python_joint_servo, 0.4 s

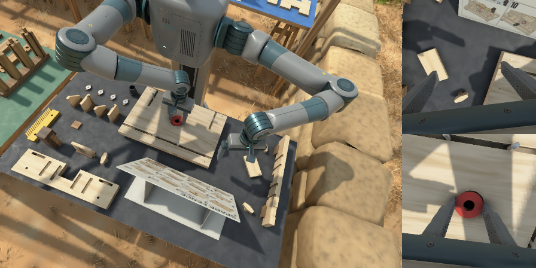R joints 103 -4 -109 120 -88 67 -59, 358 103 866, 0 -1 -100, 0 -100 1, 57. L joints 105 73 -103 123 -86 89 72, 470 408 941, -1 0 -100, 38 -93 0, 128. Torso joints 659. Base. Camera 875 295 1748, -48 -6 -87, -35 93 13
right.servo_j([1.793, -0.067, -1.898, 2.092, -1.541, 1.170, -1.024])
right.gripper.move(0.057)
left.servo_j([1.828, 1.271, -1.793, 2.143, -1.497, 1.554, 1.249])
left.gripper.move(0.128)
torso.move(0.659)
base.move(0.000, 0.000, 0.000)

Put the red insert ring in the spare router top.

right.servo_j([1.787, -0.059, -1.907, 2.100, -1.553, 1.166, -1.022])
right.gripper.move(0.047)
left.servo_j([1.828, 1.270, -1.793, 2.142, -1.496, 1.555, 1.249])
